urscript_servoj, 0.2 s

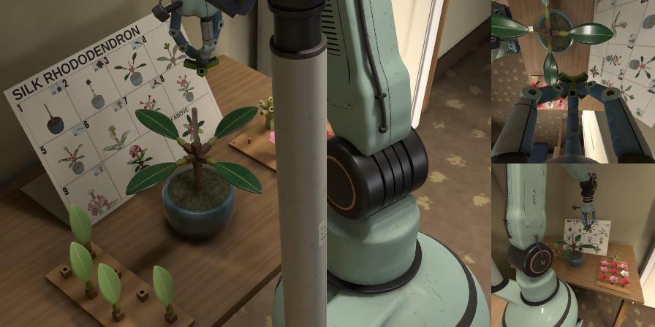R joints 15 9 108 3 59 12, 410 -105 310, -1 2 -100, 88 -48 -2, 9, tips 0 -15 145, 11 7 145, -9 5 143. Torso joints 309. Base. Camera -371 667 1016, 49 -56 -66, -75 -66 0
servoj([0.2645, 0.1527, 1.8873, 0.0457, 1.0310, 0.2172])
rq_move(239)
set_thumb([0.000, -0.015, 0.145])
set_index([0.011, 0.007, 0.145])
set_middle([-0.009, 0.005, 0.143])
set_torso([0.309])
set_base([0.000, 0.000, 0.0000])

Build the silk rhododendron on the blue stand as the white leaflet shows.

servoj([0.1669, 0.0264, 1.9647, 0.0469, 1.0870, 0.3162])
rq_move(244)
set_thumb([0.000, 0.005, 0.133])
set_index([-0.012, -0.010, 0.127])
set_middle([0.011, -0.007, 0.129])
set_base([0.000, 0.000, -0.0001])
